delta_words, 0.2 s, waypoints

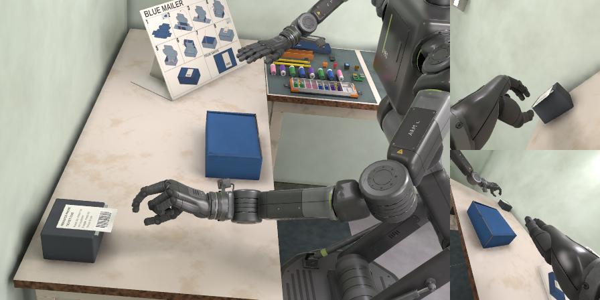R 177 732 1551, -37 87 -33, -65 -49 -58, 30, tips 55 104 74, 27 143 97, 4 154 102, -18 145 98, -40 124 84. L -105 774 909, -82 53 -21, 54 84 -2, 30, tips 15 -25 124, 24 -70 126, 6 -69 125, -10 -40 66, -21 -39 60. Base. Camera 1694, 5 55 83, 100 -9 0

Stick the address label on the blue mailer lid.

R right 1 tipnear 1 close 1t500500500i500500500m500500500r500501499l500500501 L left 3 down 4 away 1 tipaway 0 close 1t500501500i500500500m500499500r500500500l500500500 B500500500
